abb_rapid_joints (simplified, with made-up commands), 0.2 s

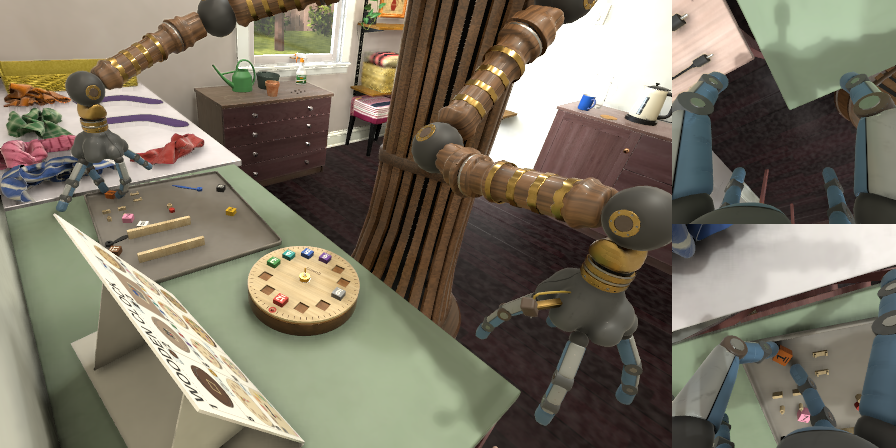R joints 69 72 -106 58 82 -67 -106, 644 -707 29, 0 0 -100, -16 99 0, 32, tips 0 -25 178, 146 0 157, 0 27 179, -146 0 157. L joints -30 45 78 98 -45 -104 33, 629 438 107, 0 0 -100, 0 -100 0, 195, tips 0 110 179, 110 0 179, 0 -110 179, -110 0 179. Torso joints 432. Base. Camera 1187 284 603, -76 -37 -54, -50 86 10
T_ROB_R: MoveAbsJ [69.0,71.8,-105.7,58.1,81.9,-67.3,-105.6], v10, fine, tool0;
T_ROB_R: g_MoveTo 32.3;
T_ROB_R: Set_thumb [0.0,-24.7,178.2];
T_ROB_R: Set_index [146.1,0.0,157.3];
T_ROB_R: Set_middle [-0.5,27.1,179.1];
T_ROB_R: Set_ring [-146.1,0.0,157.4];
T_ROB_L: MoveAbsJ [-30.2,44.8,77.9,98.1,-45.1,-104.1,33.1], v10, fine, tool0;
T_ROB_L: g_MoveTo 195.4;
T_ROB_L: Set_thumb [0.0,109.7,178.8];
T_ROB_L: Set_index [109.8,0.0,178.8];
T_ROB_L: Set_middle [0.0,-109.8,178.8];
T_ROB_L: Set_ring [-109.8,0.0,178.8];
Set_torso [431.7];
Set_base [0.0,0.0,0.0];

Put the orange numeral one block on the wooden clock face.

T_ROB_R: MoveAbsJ [69.0,71.7,-105.7,58.0,81.9,-67.3,-105.7], v10, fine, tool0;
T_ROB_R: g_MoveTo 34.1;
T_ROB_R: Set_thumb [0.0,-26.1,179.0];
T_ROB_R: Set_index [146.2,0.0,157.2];
T_ROB_R: Set_middle [-0.4,25.7,179.0];
T_ROB_R: Set_ring [-146.2,0.0,157.2];
Set_base [0.0,0.1,0.0];
